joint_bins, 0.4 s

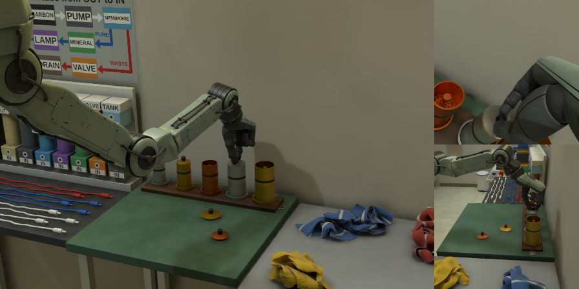R joints 0 43 62 10 -67 -16, 848 51 147, 4 1 -100, 96 26 4, 3, tips 20 39 148, 22 70 150, 8 54 76, -13 52 67. Torso joints 672. Base. Camera -595 -1107 895, 71 61 -36, 64 -77 -4

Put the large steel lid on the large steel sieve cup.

128 126 141 126 117 131 40 128 120 128 127 138 128 128 128 132 128 127 133 128 128 128 128
